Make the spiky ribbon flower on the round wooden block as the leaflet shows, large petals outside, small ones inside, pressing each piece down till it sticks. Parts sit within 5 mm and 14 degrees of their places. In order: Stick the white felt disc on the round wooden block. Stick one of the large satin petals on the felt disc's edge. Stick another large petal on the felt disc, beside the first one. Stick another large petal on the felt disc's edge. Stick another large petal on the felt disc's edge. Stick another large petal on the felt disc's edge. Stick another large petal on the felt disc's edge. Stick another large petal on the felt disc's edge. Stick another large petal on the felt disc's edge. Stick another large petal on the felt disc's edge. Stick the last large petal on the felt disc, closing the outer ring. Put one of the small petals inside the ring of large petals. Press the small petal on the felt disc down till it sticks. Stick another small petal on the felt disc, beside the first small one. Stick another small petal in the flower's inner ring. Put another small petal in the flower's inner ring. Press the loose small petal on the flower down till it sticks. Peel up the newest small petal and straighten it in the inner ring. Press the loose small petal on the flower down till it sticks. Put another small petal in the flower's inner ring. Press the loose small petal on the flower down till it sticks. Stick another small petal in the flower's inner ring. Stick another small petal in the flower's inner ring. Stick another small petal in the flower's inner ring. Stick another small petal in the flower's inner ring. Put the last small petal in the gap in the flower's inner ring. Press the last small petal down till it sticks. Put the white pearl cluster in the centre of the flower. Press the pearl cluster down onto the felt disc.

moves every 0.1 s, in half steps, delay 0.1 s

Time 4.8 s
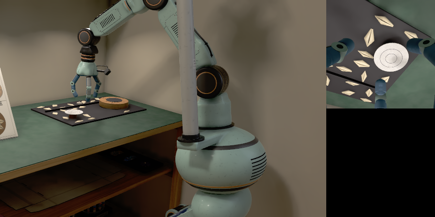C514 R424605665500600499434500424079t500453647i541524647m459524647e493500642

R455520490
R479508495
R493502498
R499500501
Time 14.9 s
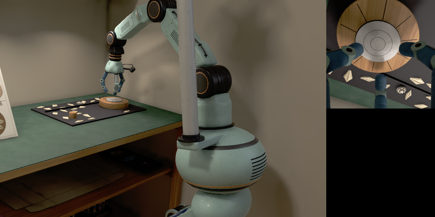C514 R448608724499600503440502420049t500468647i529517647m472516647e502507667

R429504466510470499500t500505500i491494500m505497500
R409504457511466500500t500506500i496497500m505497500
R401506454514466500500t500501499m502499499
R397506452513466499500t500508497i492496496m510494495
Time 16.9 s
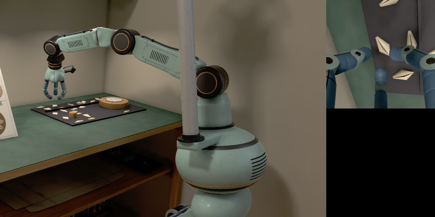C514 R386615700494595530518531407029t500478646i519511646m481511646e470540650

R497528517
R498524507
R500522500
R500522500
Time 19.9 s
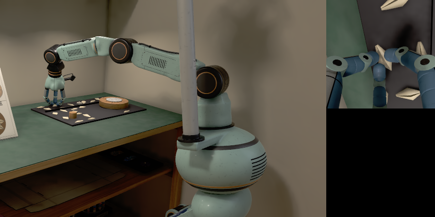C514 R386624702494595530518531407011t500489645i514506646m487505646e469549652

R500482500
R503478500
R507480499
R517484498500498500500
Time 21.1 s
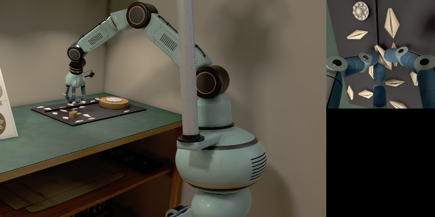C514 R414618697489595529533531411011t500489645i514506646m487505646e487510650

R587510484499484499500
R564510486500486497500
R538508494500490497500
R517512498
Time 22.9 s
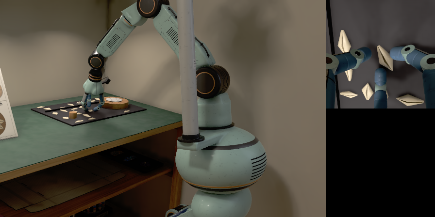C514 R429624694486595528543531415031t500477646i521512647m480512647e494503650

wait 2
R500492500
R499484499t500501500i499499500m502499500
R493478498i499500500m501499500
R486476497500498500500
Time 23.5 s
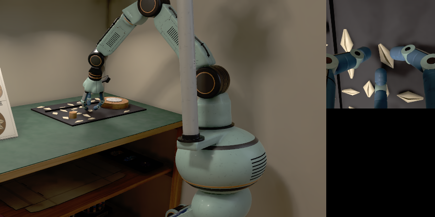C514 R429621694486595528543531415029t500477646i520511647m481511647e495502649

R463474491499492499500
R441474484499486499500
R420478477500480500500
R403480474500476500500
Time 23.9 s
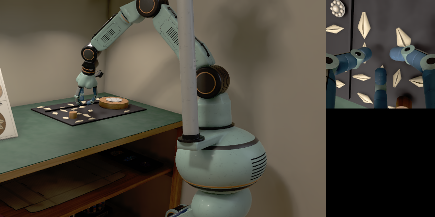C514 R419616691484595526549530419029t500478646i520512647m481511647e493502648

R397486473500474500500
R397492473500472500500
R407494472500472503500
R424496478500476503500
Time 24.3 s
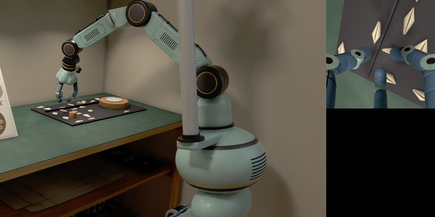C514 R395613684479595522567530432029t500478646i520512647m481511647e482515646

R447498485500482503500
R468500492501486501500
R486500497501492501500
hold
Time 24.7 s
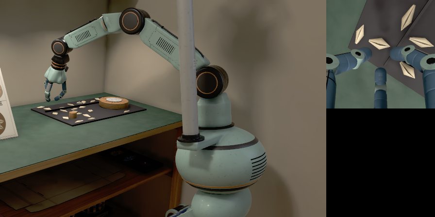C514 R387613682477595520573530439029t500478646i520512647m481511647e478520645

hold
hold
R491510508
R481522515
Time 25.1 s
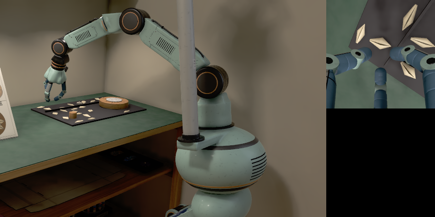C514 R386613683476595520573531439029t500478646i520512647m481511647e477521646

R478526518
R480526516
R488524511
R496524504
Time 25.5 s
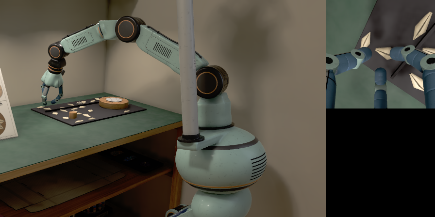C514 R382619686477595520573530439029t500478646i520512647m481511647e474529647

R500522500
R501522499
R500518500
R500512500500498500500
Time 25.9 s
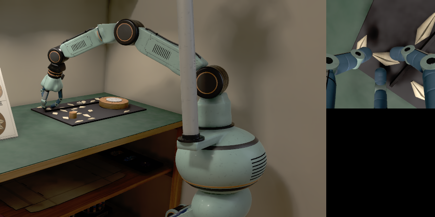C514 R382624686476595520573531439029t500478646i520512647m481511647e473531648

R500506500
hold
Rm500501500
hold
hold
R500504500
R500506500
hold
Rm500502500
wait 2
Rt500505500i497498500m504499500
hold
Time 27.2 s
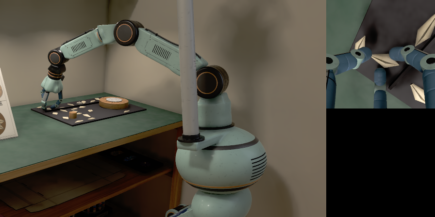C514 R382624686476595520574531440029t500478646i519511646m480510646e473531648

Rt500505500
Rt500505500i496499500m504498500
Ri496499500m504498500
hold
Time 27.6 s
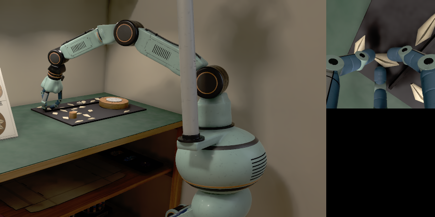C514 R382624686476595519574531440020t500484646i517509646m483509646e473531648

Ri496499500m504499500
Rt500502499i497499499m504499499
Rt500503499i496498498m505498498
R499504501t500504499i495498498m505498498
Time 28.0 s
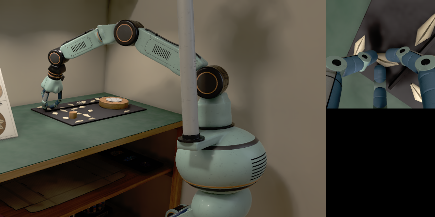C514 R382624686476595519574531440014t500488646i515507646m485507646e473531648

Rt500503499m505498498
Rt500501499
Rm505499498
Rt500496502i497500501m502501501
Rt500496502m503501501
Ri496500501
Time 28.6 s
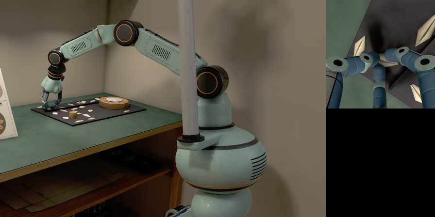C514 R382624686476595519574531440013t500488646i514507647m486506646e473531648

hold
R500498500
R500488500i496501499m504502499
R500480500
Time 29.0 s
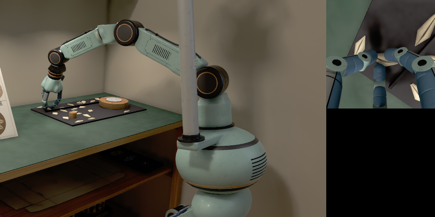C514 R382624686476595519574531440013t500486647i513507648m487507648e473531648

R504480499i496500498m504501499
R516484499500502500500
R528484498i496500498m504499498
R544486497500504500500i496500498
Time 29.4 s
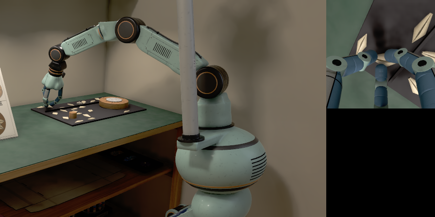C514 R384620686476595520573531439013t500486647i513507647m487509648e476525647

R557488496500506500500
R568492493500508500500i496499498
R579496494499510499500m505498498
R595498492499512499500i496499498
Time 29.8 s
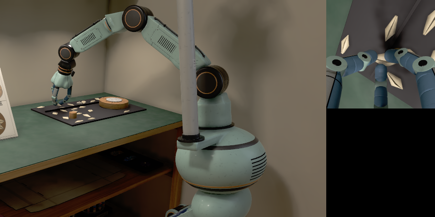C514 R398617684477595521570531436013t500486647i513507647m487508647e484512646

R608500491499512499500i496499497
R616504492499514499500m505498497
R620508490500514497500
R618508490500514497500i495500498
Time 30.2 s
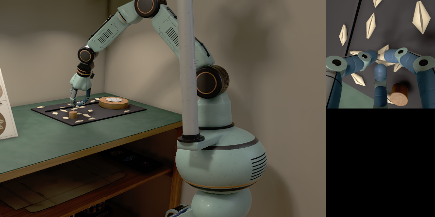C514 R422618683479595523563531429013t500486647i513507646m487507647e496498645

R605508491499514499500
R585508494499514499500
R557506496501512499500i494500499
R533510497501508499500
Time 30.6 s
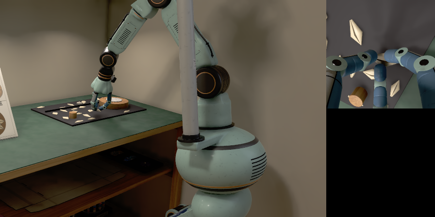C514 R443619681481595525556531423013t500486647i513507646m487507646e505492644

R511516497m505500498
R501520499i494500498
R499516501m506499498
R499510501m506499498
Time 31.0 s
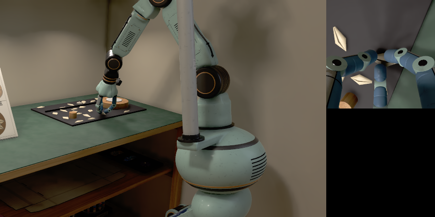C514 R446622681482595526554531422013t500486647i513507647m487507646e503492644

hold
hold
hold
Rm507499498
R500486500
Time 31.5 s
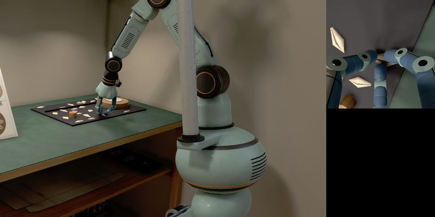C514 R445624681482595526554531422013t500486647i512507647m487507647e503493645

R500458500i494499498
R500452500m507499497
R501474499i493499497
hold
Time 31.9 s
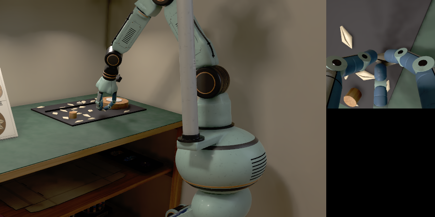C514 R445616681482595526554531422013t500486647i513507647m488507647e507489642

hold
hold
hold
Rm507499496
hold
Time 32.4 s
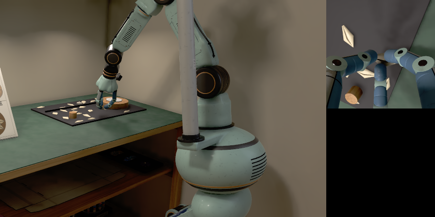C514 R445616681482595526554531422013t500486647i513507647m488507647e507489642

hold
hold
R500514500
R500526500
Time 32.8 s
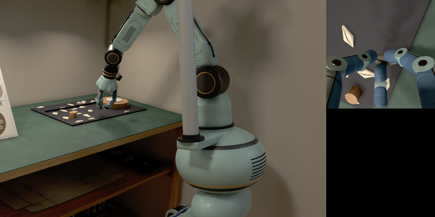C514 R445616681482595526554531422013t500486647i512507647m487507647e506490643

R499528501m508499497
R500524500
R500520500i492499496
R500514500t500494500i498502497m503502497
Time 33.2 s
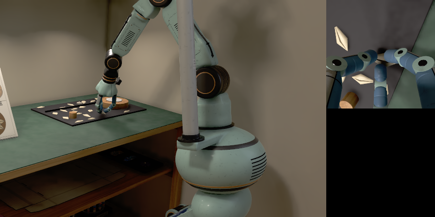C514 R445622681482595526554531422013t500486647i512507647m487507647e503493644

Rt500490500i502505497m498504497
Ri504506497m497505497
R500500500i505505499m496504499
Ri505503500m495503500
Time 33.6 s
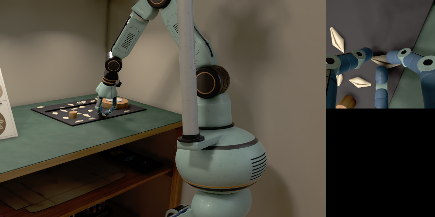C514 R445624681482595526554531422024t500477647i515512644m485511644e503493645

Ri504500502m495500502
Ri503499502m496499502
Ri502498502m498499502
hold
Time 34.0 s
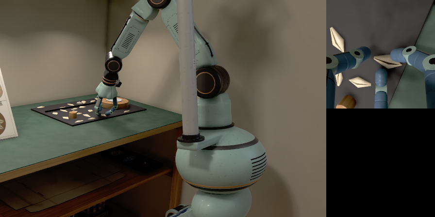C514 R445624681482595526554531422032t500476647i520512646m479512646e503493645

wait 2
R500496500
R500486500e500486500
R499472501e499472501
R497458503e500460500
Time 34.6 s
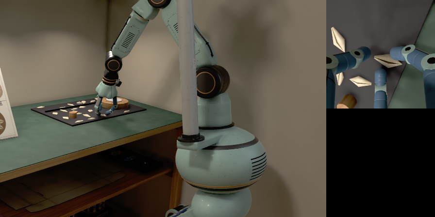C514 R445621681482595526554531422031t500476647i520511646m480512646e503490644

R499450501e506454497
R500448500e506454497
R500454500e500456500
R499460501e496456501
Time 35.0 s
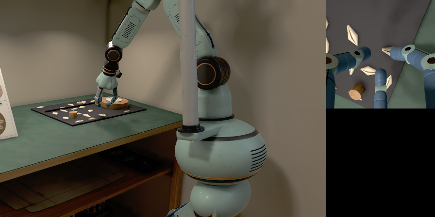C514 R445610681482595526554531422031t500476647i520511646m480512646e504480644

R497460503e494456503
R499458501e496454501
R499458501e494454503
R499460501e491454503
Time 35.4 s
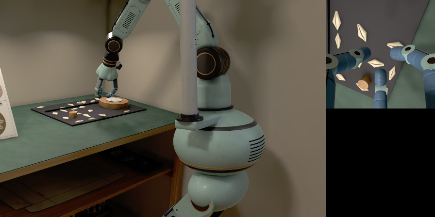C514 R445601681482595526554531422031t500476647i520511646m480512646e503470644

R499462499e490454504
R500466497e487454504
R503476497e480458508
R506492497e480474508
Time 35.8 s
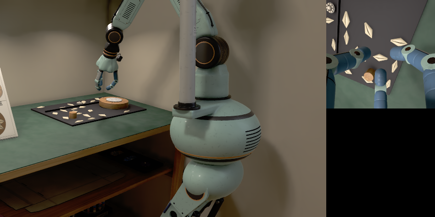C514 R445593681482595526554532422031t500476647i520511646m480512646e500460645

R503502497
R506506494499500499500
R504496496
hold
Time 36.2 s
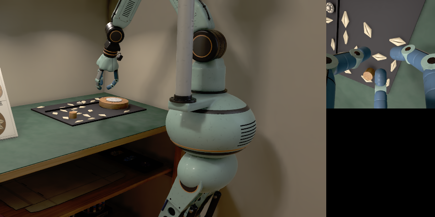C514 R446593681483595525554531422031t500476647i520511646m480512646e498459646

hold
Rt500496502i503502502m497502502
Rt500481505i516510505m484509505
Rt500461504i534520504m466520504
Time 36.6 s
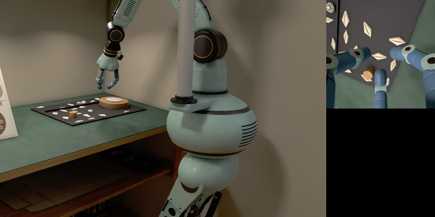C514 R445593681483595525554531422033t500475647i521512647m479512647e498459646

Rt500451499i543525499m457525499
Ri536520495m464520495
Rt500478495i521512495m479512495
hold
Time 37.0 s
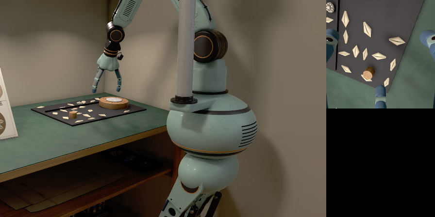C514 R445593681483595525554531422129t500426650i562536650m438536650e498459646

Rt500495498
Rt500501500i500500499m500500499
R499500501t500513500i490494500m510494500
R499500501499500499500
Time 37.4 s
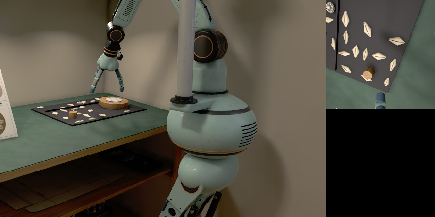C514 R445593681483595525554531422142t500418647i571541647m429541647e498459646

R497502503496500498500t500510499i490495499m509495499
R494506506496500498500t500506499i491495499m509495499
R491508508496500496500t500506500i490495500m509495500
R488508511496500496500t500505500i489494500m510494500
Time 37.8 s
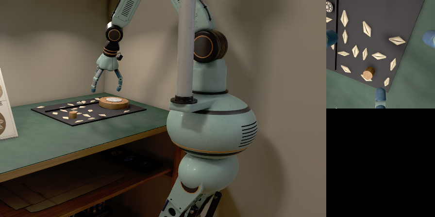C514 R445594682484596523555528421115t500433647i556532646m444533646e497461647

R487512512494500497500t500506500i489494500m511494500
R486514514494500497500t500507500i490494500m510494500
R483516514493500496500t500508500i490494499m510494500
R478518515492498494500t500508500i490494495m510494496
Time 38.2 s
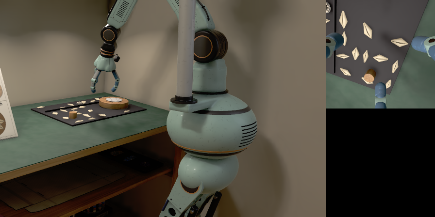C514 R442597684487597519555523420091t500441647i544525646m456526647e493465651

R478520518492498494500t500509500i490494492m510494493
R475522521492500494500t500509500i488493488m512493487
R475524521492500494500t500510499i489494491m511494490
R475524521492500494500t500512492i490494494m510495493
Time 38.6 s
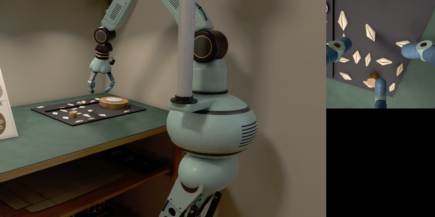C514 R437600687491599513557516419066t500451647i531518638m468518639e490470654

R478520518492500494500t500512489i492495498m508495498
R481518518493500496500t500512488i495497499m505497499
R484518515493500496500t500510493m503498500
R484514512494500497500t500508497
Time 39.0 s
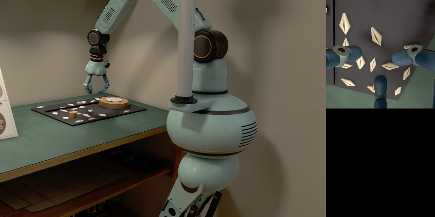C514 R432606691496600506557507418038t500468635i520512633m479512633e484479660

R487512510496500496500t500506499
R491510508496500496500t500503500
R493506507t500499500i492495495m508495495
R496504504496500498500t500502500i499500500m501500500
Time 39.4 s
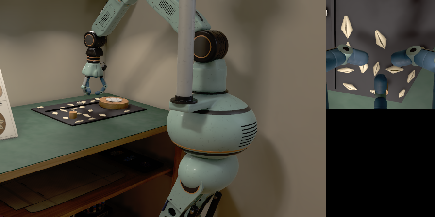C514 R430608693499600502558502418032t500475633i520512632m480512633e482483661

R499512501i501501501
R499524501
R500536500m498501501
R500546500
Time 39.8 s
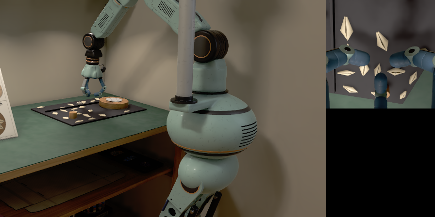C514 R429611694500600500558501418029t500476633i519511632m481511632e481485663

R500544500
R500538500
R500524500
R500510500
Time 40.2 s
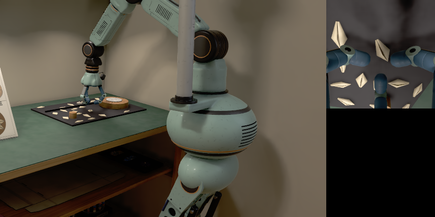C514 R429620694500600500558501418030t500477633i519512633m480511633e478491664

R500502500
hold
hold
R500508500
R499520499
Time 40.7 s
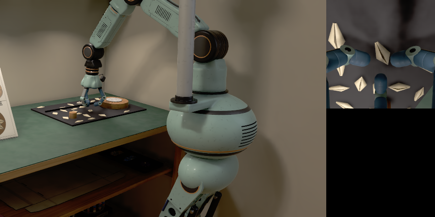C514 R429622694500600501558501418030t500477633i519512633m480511633e477493665

R497526500500502500500
R499524501
R500520500
R500516500
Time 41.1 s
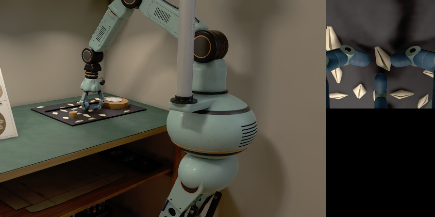C514 R429626694500600501557501418030t500477633i519512633m480511633e476496665

R500508500
R500504500
hold
Ri501500500
Rt500502500i500499500m501499500
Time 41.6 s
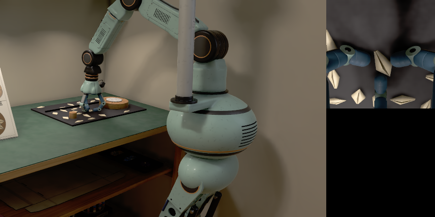C514 R429628694500600501557501418030t500477633i520511632m480511632e475497666

Rt500506500i496497500m504497500
hold
Rm504498500
Rt500504500i496498500m504498500
Ri500501500m500501500
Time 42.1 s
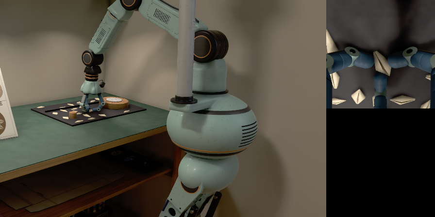C514 R429628694500600501557501418021t500482633i516509632m484509633e475497666

Rt500500499i498499499m502499499
Rt500500498i496498498m504498498
Ri496498498m504498498
Rt500502499i496498498m505498498
